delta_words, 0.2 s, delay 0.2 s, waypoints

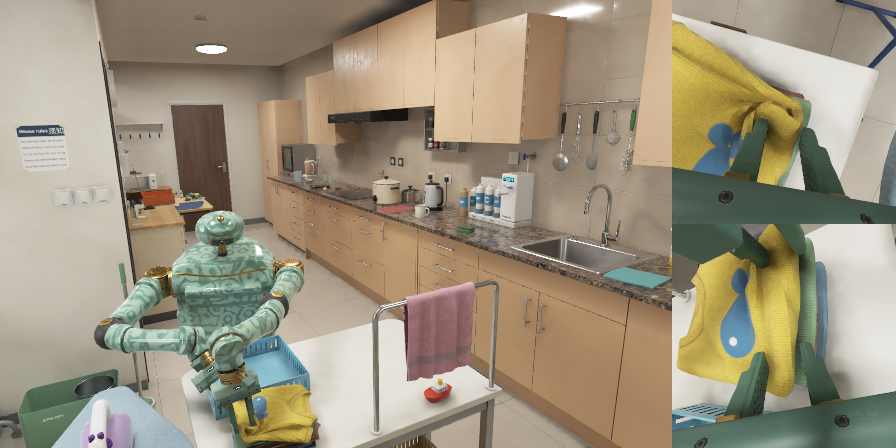R -304 731 1043, 61 73 -31, -75 39 -54, 32. L -254 726 942, 16 98 -12, -88 8 -47, 32. Base. Camera 824, -1 22 97, 100 3 0

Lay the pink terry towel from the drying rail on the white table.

R left 9 up 3 near 3 tipnear 1 cw 1 tipleft 2 L left 8 up 2 near 4 tipnear 3 tipleft 3 B500499500
